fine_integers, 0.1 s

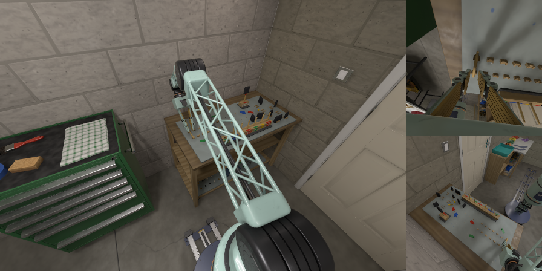R 877 -158 79, -57 0 -82, 1 -100 0, 26. Base. Camera 52 171 860, 63 -34 -70, -48 -88 0
87684,-15785,7917,-29966,-99,9430,2575,0,0,0

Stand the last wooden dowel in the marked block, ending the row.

87684,-15785,7017,-29969,-98,9429,2575,-10,1,0
